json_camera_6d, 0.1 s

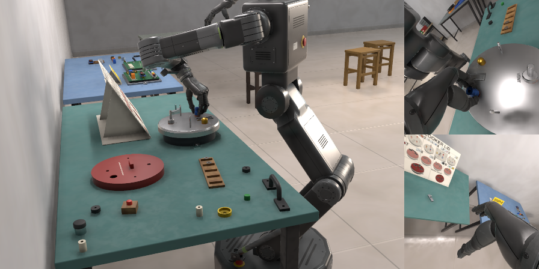R 83 -515 2153, 5 94 34, -99 0 14, 96, tips 15 -12 123, 21 106 124, 4 106 125, -13 107 122, -28 104 102. L -20 -96 1809, 5 94 33, -80 -16 58, 17, tips 15 -31 124, 24 -63 126, 6 -63 126, -10 -43 56, -22 -42 51. Base. Camera 609, -5 -94 -34
{"right": {"position": [0.083, -0.515, 2.153], "rotation": [-0.134, 0.343, -0.930, -0.990, -0.002, 0.142], "gripper": 0.096, "thumb": [0.015, -0.012, 0.123], "index": [0.021, 0.106, 0.124], "middle": [0.004, 0.106, 0.125], "ring": [-0.013, 0.107, 0.122], "little": [-0.028, 0.104, 0.102]}, "left": {"position": [-0.020, -0.096, 1.809], "rotation": [-0.600, 0.295, -0.743, -0.798, -0.161, 0.580], "gripper": 0.017, "thumb": [0.015, -0.031, 0.124], "index": [0.024, -0.063, 0.126], "middle": [0.006, -0.063, 0.126], "ring": [-0.010, -0.043, 0.056], "little": [-0.022, -0.042, 0.051]}, "base": [0.000, 0.000, 0.000]}

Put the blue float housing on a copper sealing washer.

{"right": {"position": [0.083, -0.515, 2.154], "rotation": [-0.135, 0.342, -0.930, -0.990, -0.002, 0.142], "gripper": 0.096, "thumb": [0.015, -0.012, 0.123], "index": [0.021, 0.106, 0.124], "middle": [0.004, 0.106, 0.125], "ring": [-0.013, 0.107, 0.122], "little": [-0.028, 0.104, 0.102]}, "left": {"position": [-0.021, -0.100, 1.808], "rotation": [-0.593, 0.300, -0.747, -0.803, -0.161, 0.573], "gripper": 0.019, "thumb": [0.015, -0.029, 0.124], "index": [0.024, -0.063, 0.126], "middle": [0.006, -0.063, 0.125], "ring": [-0.010, -0.043, 0.056], "little": [-0.021, -0.042, 0.051]}, "base": [0.000, 0.000, 0.000]}
